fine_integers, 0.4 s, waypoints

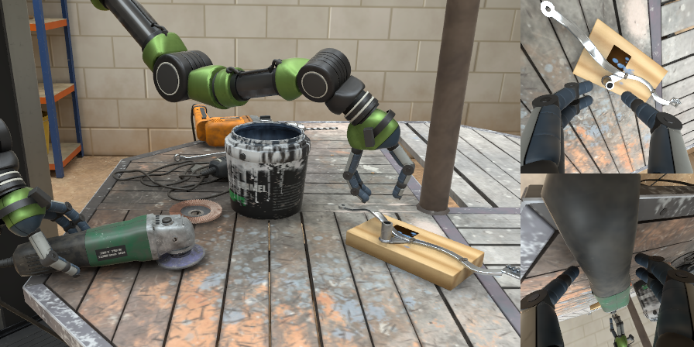R 472 -73 40, 16 59 -79, -79 56 26, 80, tips 0 -49 145, 12 47 147, -12 49 147. L 813 352 127, 15 15 -98, 91 36 20, 40, tips 0 29 145, 12 -28 147, -12 -28 146. Camera 1240 -416 476, -65 68 -35, 72 69 1
47189,-7333,3975,-11119,23833,6919,8025,0,-4949,14523,1152,4674,14704,-1151,4898,14690,81256,35235,12686,17202,25547,3293,3976,0,2882,14520,1152,-2808,14679,-1152,-2801,14639

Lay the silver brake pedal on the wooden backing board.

48827,-8513,10016,-11114,23830,6917,9108,0,-5464,14552,1151,5363,14663,-1152,5294,14664,78782,34815,16174,17231,25581,3255,4003,0,2868,14514,1151,-2818,14673,-1152,-2755,14629
